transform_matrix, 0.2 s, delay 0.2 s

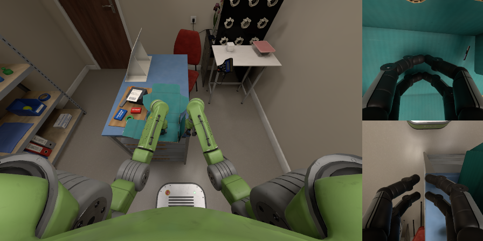R 465 -68 873, 0 0 -100, 0 100 0, 8, tips 19 -12 146, 18 12 147, -18 11 147, -18 -12 147. L 476 143 855, 1 14 -99, 1 99 14, 0, tips 18 8 144, 18 -4 143, -18 -6 143, -18 6 145. Base. Head 0 57. Camera 102 1 1574, 54 0 -84, 0 -100 0
right matrix: -1.000 -0.003 0.004 0.465 -0.003 1.000 0.001 -0.068 -0.004 0.001 -1.000 0.873; gripper: 0.008; thumb: 0.019 -0.012 0.146; index: 0.018 0.012 0.147; middle: -0.018 0.011 0.147; ring: -0.018 -0.012 0.147
left matrix: -1.000 0.006 0.009 0.476 0.007 0.990 0.138 0.143 -0.008 0.138 -0.990 0.855; gripper: 0.000; thumb: 0.018 0.008 0.144; index: 0.018 -0.004 0.143; middle: -0.018 -0.006 0.143; ring: -0.018 0.006 0.145
base: 0.000 0.000 0.000
head: 0.002 0.998

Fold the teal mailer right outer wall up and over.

right matrix: -1.000 -0.002 0.003 0.464 -0.002 1.000 0.000 -0.068 -0.003 0.000 -1.000 0.878; gripper: 0.000; thumb: 0.019 -0.005 0.146; index: 0.018 0.006 0.147; middle: -0.018 0.006 0.147; ring: -0.018 -0.004 0.147
left matrix: -1.000 0.008 0.002 0.475 0.008 0.991 0.136 0.143 -0.001 0.136 -0.991 0.852; thumb: 0.018 0.003 0.141; index: 0.018 0.003 0.139; middle: -0.018 0.001 0.138; ring: -0.018 -0.004 0.138
